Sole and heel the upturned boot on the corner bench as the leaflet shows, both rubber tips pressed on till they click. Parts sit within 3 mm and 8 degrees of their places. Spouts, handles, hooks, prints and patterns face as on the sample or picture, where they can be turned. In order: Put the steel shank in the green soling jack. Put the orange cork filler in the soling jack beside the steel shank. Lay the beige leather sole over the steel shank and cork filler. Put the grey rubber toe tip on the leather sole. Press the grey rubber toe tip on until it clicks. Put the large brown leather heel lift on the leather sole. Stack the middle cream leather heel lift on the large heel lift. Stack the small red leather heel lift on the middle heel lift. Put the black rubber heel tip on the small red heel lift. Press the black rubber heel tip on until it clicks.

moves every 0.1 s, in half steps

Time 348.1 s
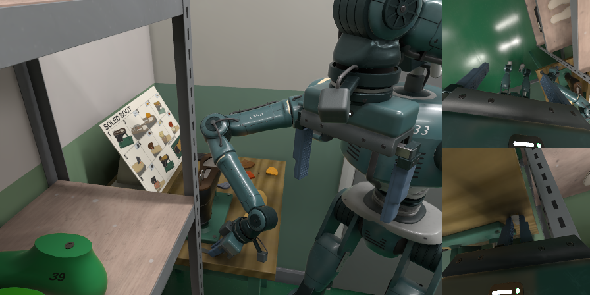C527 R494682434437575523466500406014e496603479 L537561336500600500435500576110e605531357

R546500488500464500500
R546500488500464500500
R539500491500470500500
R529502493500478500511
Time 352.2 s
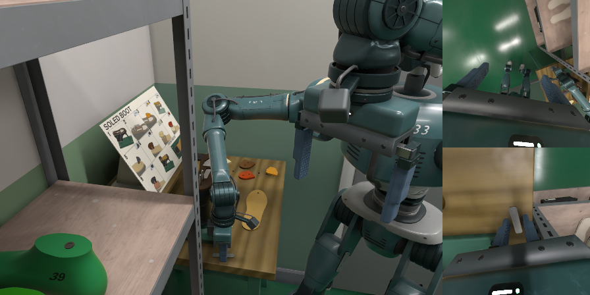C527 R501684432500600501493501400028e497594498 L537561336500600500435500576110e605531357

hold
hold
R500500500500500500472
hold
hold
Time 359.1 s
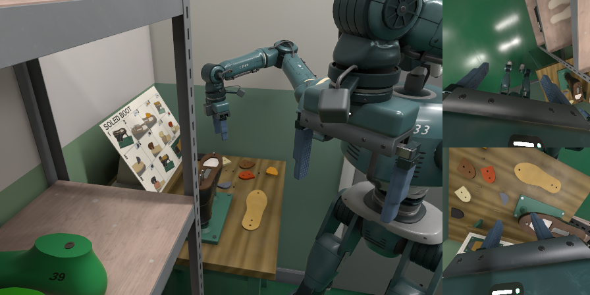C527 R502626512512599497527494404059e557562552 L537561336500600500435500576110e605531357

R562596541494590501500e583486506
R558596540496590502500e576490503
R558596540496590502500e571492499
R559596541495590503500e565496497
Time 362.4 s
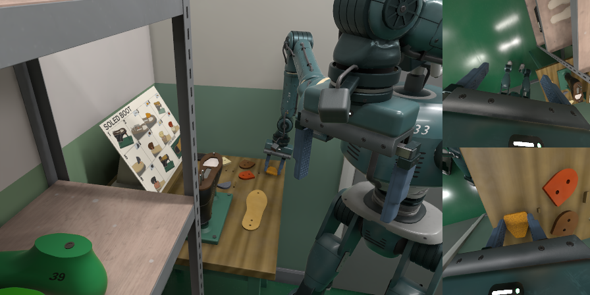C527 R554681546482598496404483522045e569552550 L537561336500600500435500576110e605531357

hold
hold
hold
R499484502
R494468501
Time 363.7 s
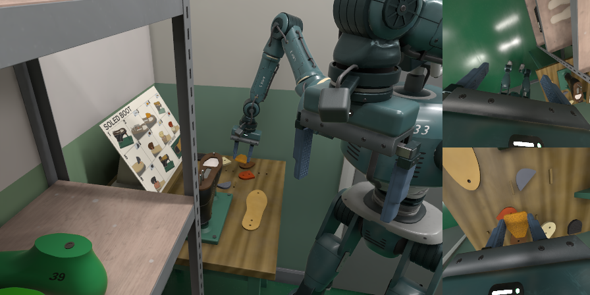C527 R518661538486599497404487524045e555537538 L537561336500600499435500576110e605531357

R410430449501492496500
R421422442501490496500
R433418434501488496500
R443416427501486493500
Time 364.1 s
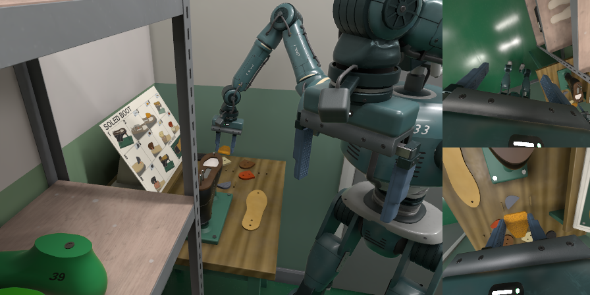C527 R502644526490599498402490517045e553531531 L537561336500600499435500576110e605531357

R449416424501484493500e506484484
R452420419501486493500e506506508
R459436409502494491500e490528525
R467458398502500491500e463544532
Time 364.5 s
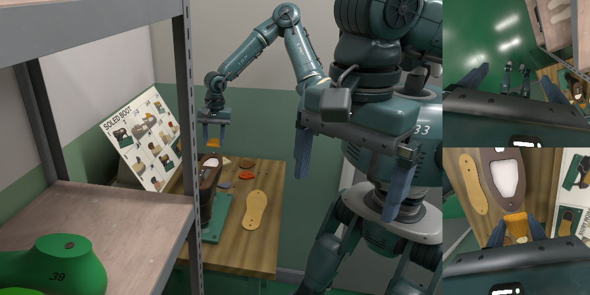C527 R493629507497600499401497510045e553531531 L537561336500600499435500576110e605531357

R480488395502510494500e444548524
R493512401502516494500e433534499
R503524424501516496500e443516484
R504522451500512497500
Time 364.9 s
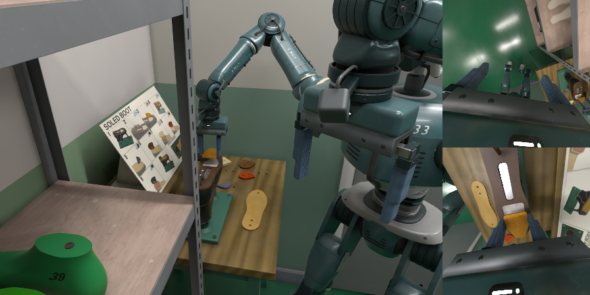C527 R491631489500600501402500519045e541537532 L537561336500600500435500576110e605531357

R503512477
hold
R500500500
hold
R500502500500502500500
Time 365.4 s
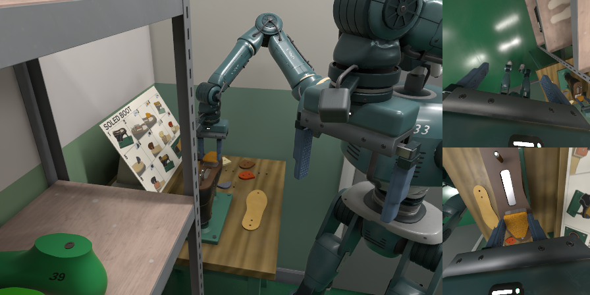C527 R491632487501600501402501521045e538538531 L537561336500600500435500576110e605531357

R500510503506502499500
R499518504510502498500
R500522503
R500520503503500500500
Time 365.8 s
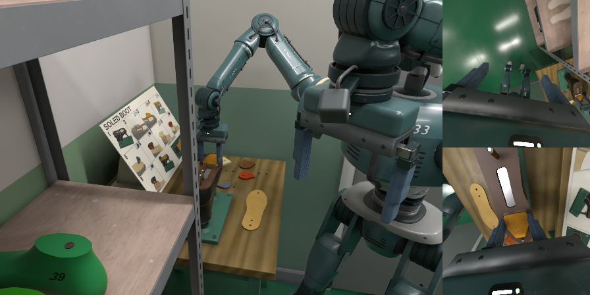C527 R491636488502600505402501522045e535538528 L537561336500600500435500576110e605531357

R501512498
R499504494
R499502494494500501500
R498502499490502502510
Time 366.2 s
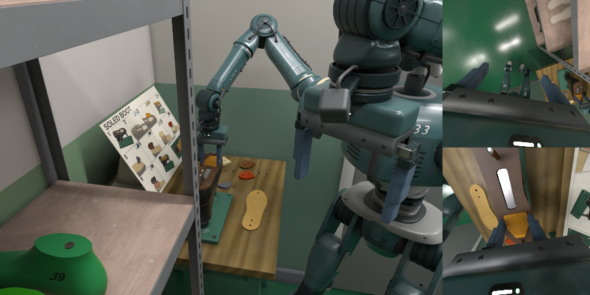C527 R491637487501600503402500522046e535538528 L537561336500600500435500576110e605531357

hold
R500502500497500500500
hold
hold
hold
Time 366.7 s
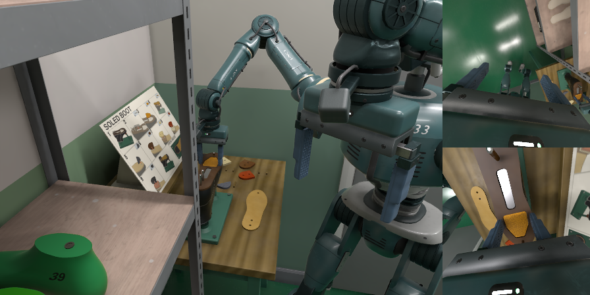C527 R491637487501600501403500522055e536539530 L537561336500600500435500576110e605531357

R500486500500500500514
R502472504500496500500
R509466520497484500500
R523474542496470502500
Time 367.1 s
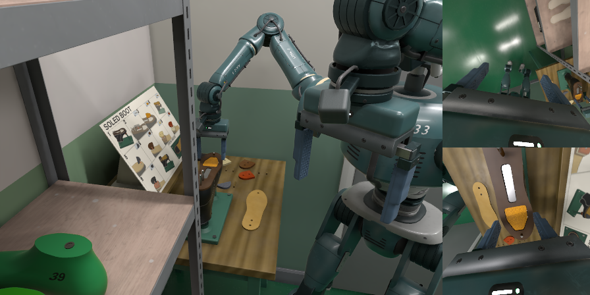C527 R493632490501600500401501514069e540538531 L537561336500600500435500576110e605531357

R535484568494450501500
R546490589493432499500
R554492601490422497500
R558494602490422497500
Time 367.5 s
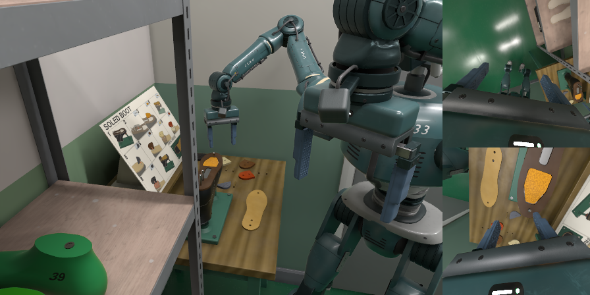C527 R503629509503600493406501466069e559540541 L537561336500600500435500576110e605531357

R558506587489434494500
R556518564489450491500
R552536528488476490500e533526517
R546554491486502491500e513522513
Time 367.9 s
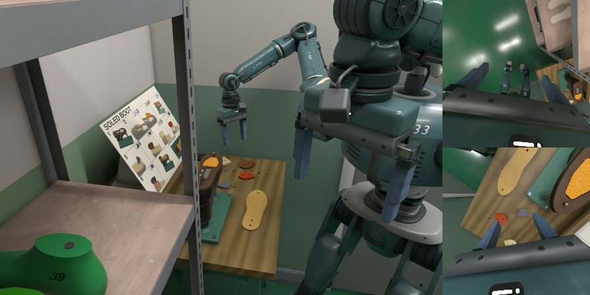C527 R514635519511598485419500441069e572546547 L537561336500600500435500576110e605531357

R541570453485528490500e488516508
R534580427483546489500e471514507
R530584416482556490500e458518507
R527584414482558493500e451518506
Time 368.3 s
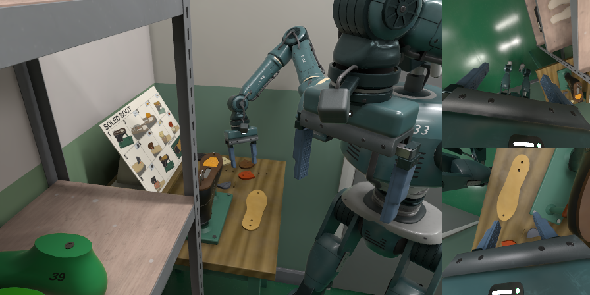C527 R522652504510595469404501472069e567550548 L537561336500600500435500576110e605531357

R527584414480560496500
R523578418481556498500
R515552445487540500500
R507528469492522501500
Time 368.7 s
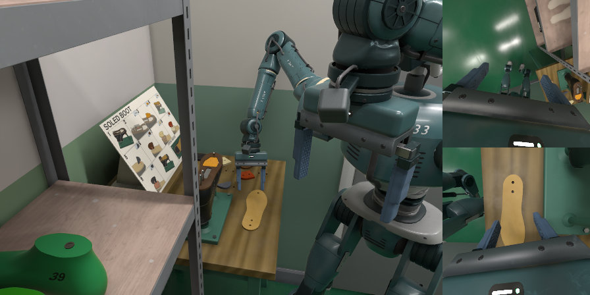C527 R526666490499591458400501505069e553554548 L537561336500600500435500576110e605531357

R503516484496512502500e471506491
R503516484497510500500e466504490
R504514483497510500500e454496480
R504512483494510501500e434484461
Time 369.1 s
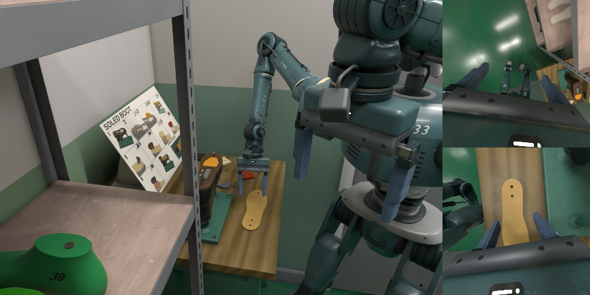C527 R527669486495589455401501513069e545554545 L537561336500600499435500576110e605531357

R504514483496510502500e415484448
R504518485497512500500e428498456
R506518484497512500500e449512471
R505520481494514501500e458526481
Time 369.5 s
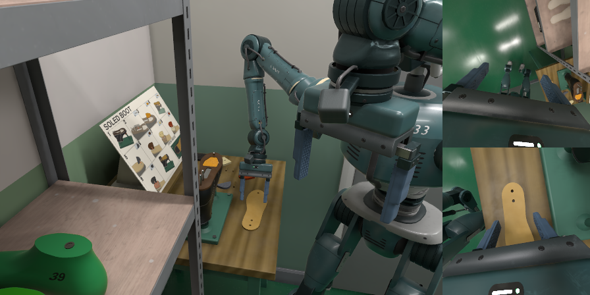C527 R528672483490588454402500521069e530553536 L537561336500600499435500576110e605531357

R506524477493516502500e459540487
R505520481496514502500e473534496
hold
hold
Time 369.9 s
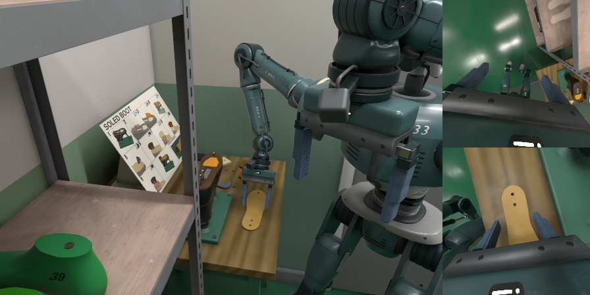C527 R529676480486587452404500529069e525559535 L537561336500600500435500576110e605531357

hold
R500514500
R499528502
R499532502
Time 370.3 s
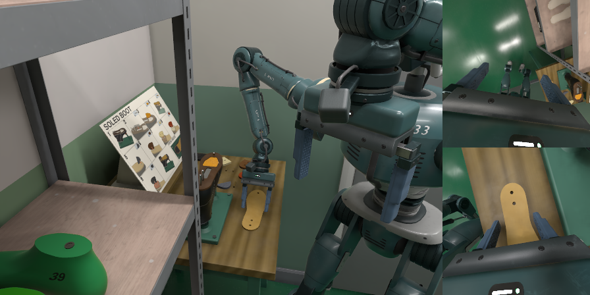C527 R529679480486587452404500529069e524563536 L537561336500600500435500576110e605531357

R500528500
R502516501
R502506501
hold
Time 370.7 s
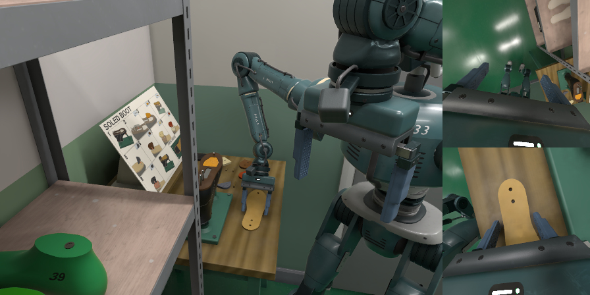C527 R529682480486587452404500529069e523567536 L537561336500600500435500576110e605531357

R500500500501500498482
hold
hold
hold
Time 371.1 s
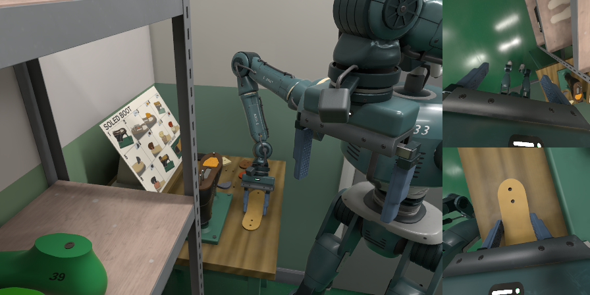C527 R529682480487587453404501529057e523567536 L537561336500600500435500576110e605531357

hold
R498500499500500500492
hold
R500500500
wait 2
R500486500
R499468502
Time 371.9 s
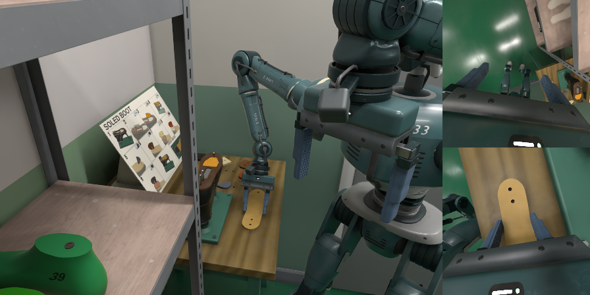C527 R529680480487587453404501529057e523566536 L537561336500600500435500576110e605531357

R494442508500496500500
R487426513500494500500e557414503
R486434514e566428511
R490454512498496499500e574462527
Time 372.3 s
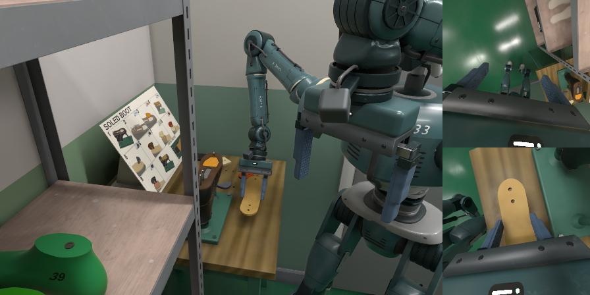C527 R526667482488587452403501526057e533550536 L537561336500600500435500576110e605531357

R489468514500498500500e590492545
R489470514502498501500e606512557
R492466509e598516545
R493464505497496500500e578510528
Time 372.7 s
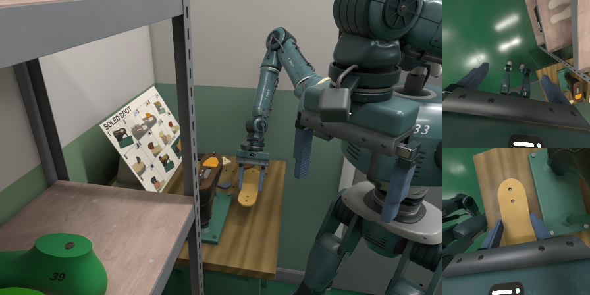C527 R524660485489587452403501524057e553551546 L537561336500600500435500576110e605531357

R485454511500494500500e577504520
R475426521500492500500e601504516
R468400526500490500500e605506511
R467394522498486499500e578518510
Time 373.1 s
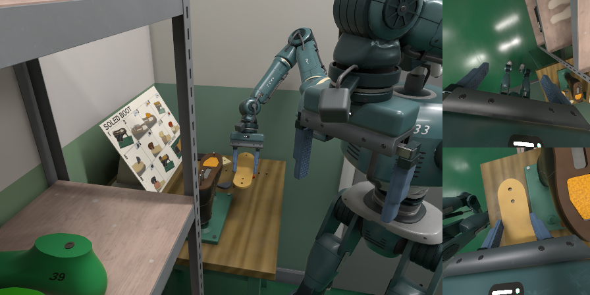C527 R519643489492587452402501518057e572551549 L537561336500600500435500576110e605531357

R461400509498480499500e532520508
R455410492500474500500e486516507
R446422471500470500500
R435440447500470500500
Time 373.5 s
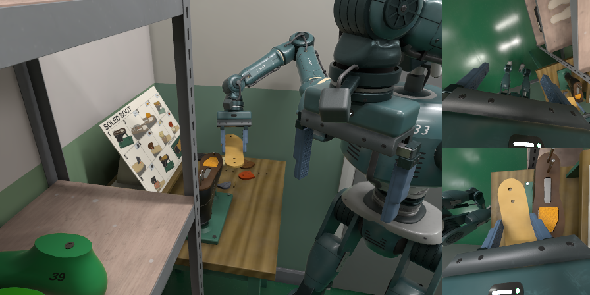C527 R509625486502587451400501499057e572555551 L537561336500600500435500576110e605531357

R425458433
R417474434499514502500
R421486445499538502500
R440502463499544502500
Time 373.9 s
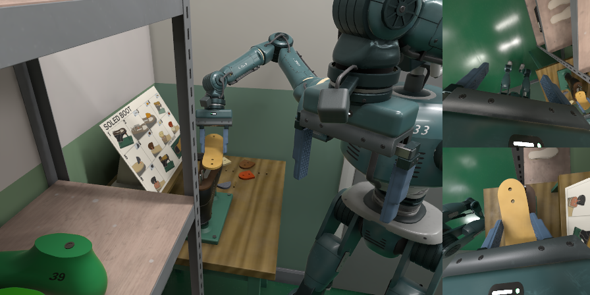C527 R493620473496587451401501511057e552555548 L537561336500600499435500576110e605531357

R458514478499536502500
R479522491499520502500
R494520498500508500500
R500512500
